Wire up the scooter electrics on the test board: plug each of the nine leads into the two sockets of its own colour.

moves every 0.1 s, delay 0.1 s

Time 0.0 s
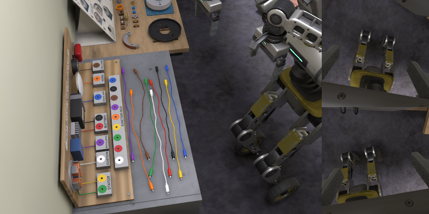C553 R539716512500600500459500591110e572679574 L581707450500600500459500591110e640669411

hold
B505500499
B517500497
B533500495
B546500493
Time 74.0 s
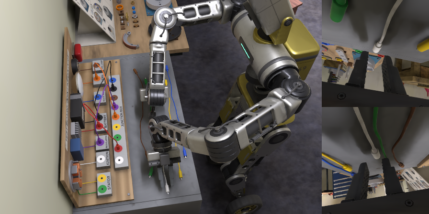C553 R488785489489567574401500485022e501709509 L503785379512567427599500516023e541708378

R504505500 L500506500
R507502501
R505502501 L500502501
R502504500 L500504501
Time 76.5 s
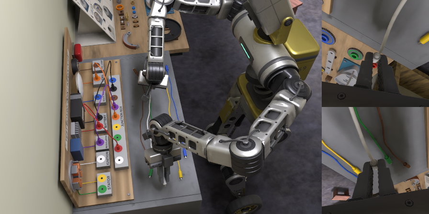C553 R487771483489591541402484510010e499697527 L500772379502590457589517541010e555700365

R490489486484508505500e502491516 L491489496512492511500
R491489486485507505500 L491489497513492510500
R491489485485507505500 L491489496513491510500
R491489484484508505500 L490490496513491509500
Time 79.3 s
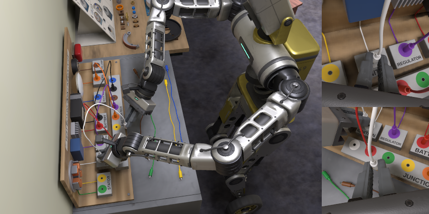C553 R466761429451574454432500573010e498703524 L443774405437574524535499594010e545718373

hold
hold
hold
hold
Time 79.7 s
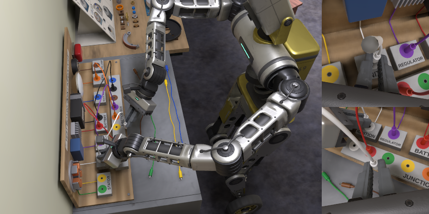C553 R466761429451574454432500573010e498704524 L443775405437574523534500594010e545718373

hold
hold
hold
hold
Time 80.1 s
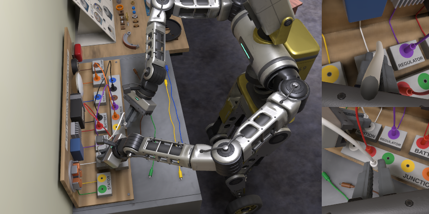C553 R466761429451574454432500573010e498704524 L443775405437574523534500594010e545718373

hold
L500503500
L500505499
L500507500
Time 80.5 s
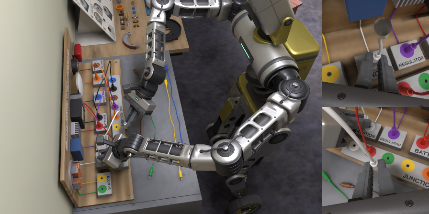C553 R466761429451574454432500573010e498704524 L443775405437574523534500594010e545718373

L501509500499500499500
L503517500499500497500e497502504
L506526500498500495500
L507530500498500494500
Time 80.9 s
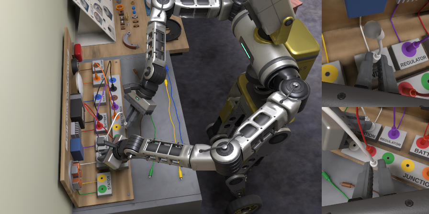C553 R466761429451574454432500573010e498703524 L443777405437574523534500594010e545719373

L508532500498500493500
L509531500
L509531500498501492500
hold
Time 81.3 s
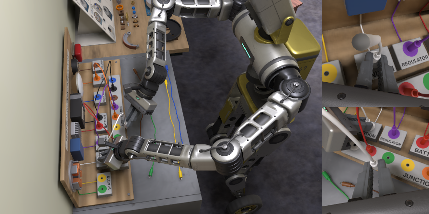C553 R466761429451574454432500573010e498704524 L443778405436573523534500594010e545719374

L508529500
L505519500498501494500
L502509499499501496500
L501504499500501497500
L500501499500500499500
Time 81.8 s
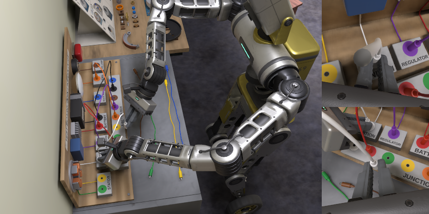C553 R466761429451574454432500573010e498704524 L443778405437574523535500594010e545719373

L500500499
hold
hold
L500500499500500500510
L500500499500500500509
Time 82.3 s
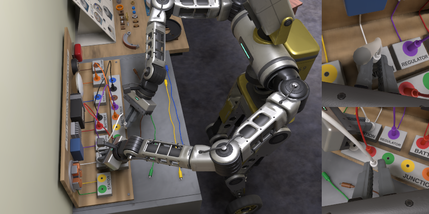C553 R466761429451574454432500573010e498703524 L443778405437574524535500594010e545720373

hold
L500500501
L501498501
L503495500
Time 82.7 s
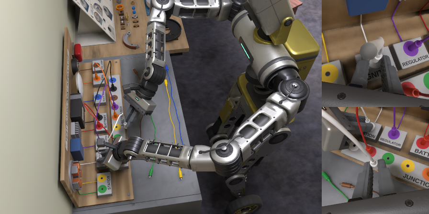C553 R466761429451574454432500573010e498703524 L443778405437574523535500594019e545720373

L508488497
L515480495
L521474492e517481481
R500501499 L526471490
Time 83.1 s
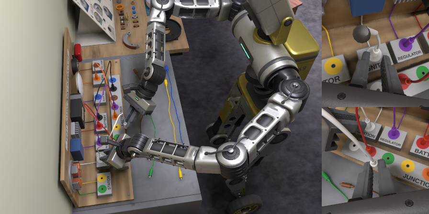C553 R466761429451574454432500573010e498704524 L448771403437574523535500594019e548716369

R499502493 L529471486
R497505485 L530476482
R495508475 L530483477
R493511466e506510464 L530489473
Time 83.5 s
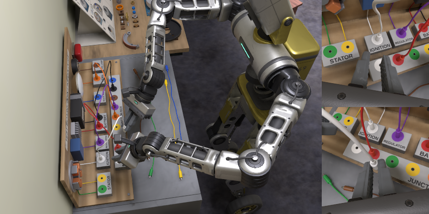C553 R465763424451574454432500573010e499705520 L461760396437574523534500594019e561709360

R492513462e509512459 L529492472
R492514464e511514461 L527494473
R493515471 L521497479
R494517481 L513498487
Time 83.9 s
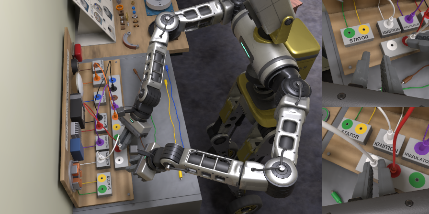C553 R462768408451574454432500573010e502710504 L473756384437574523534500594019e575708352

R495515490 L506498494
R497511496
R499507498
R500503500
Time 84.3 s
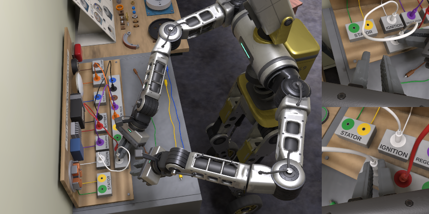C553 R460774404451574454432500573010e506716497 L476756382437574524535500594019e580708351

hold
hold
hold
hold
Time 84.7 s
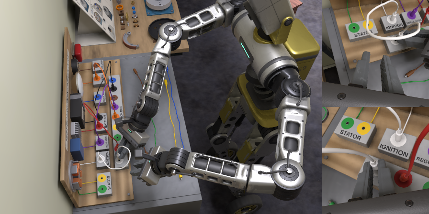C553 R460775404451574454432500573010e506716497 L476756382437574523535500594019e580708351

hold
hold
hold
R500502500
R499505499
